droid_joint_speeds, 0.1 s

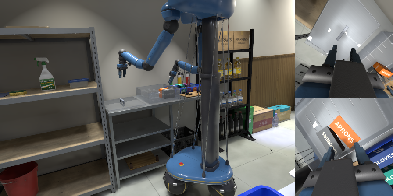R joints 7 -7 117 22 -95 -48, 438 -175 958, 26 34 -90, 72 -69 -5, 63. L joints 8 34 85 0 -110 0, 641 299 1076, 17 2 -99, 14 -99 0, 42. Torso joints 788. Base. Camera -793 1299 1234, 72 -66 -22, -68 -72 -7

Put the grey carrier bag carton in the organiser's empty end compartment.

[-0.21, -0.10, -0.11, 0.31, 0.08, -0.81, 0.32, 0.00, 0.00, 0.00, 0.00, 0.00, 0.00, 0.56, 0.000, 0.000, 0.000, 0.00]
